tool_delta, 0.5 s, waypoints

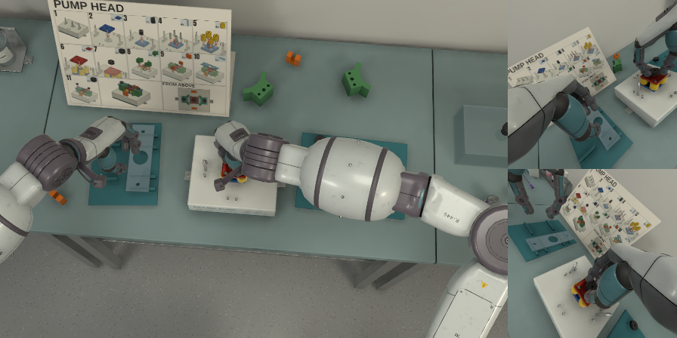R -35 1305 453, 1 99 -11, -43 10 90, 16, tips 21 37 153, 34 74 154, 9 73 154. L -280 1282 456, 19 98 -7, -32 0 -95, 28, tips 22 -34 153, 34 -82 154, 9 -83 155. Base. Camera 1437, 1 95 32, 100 -1 0

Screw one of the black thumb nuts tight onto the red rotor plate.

R504507497489497500490t500504499i499499499m500499499 L500499500500500500499t500500500i500500501m500500500 B500500500
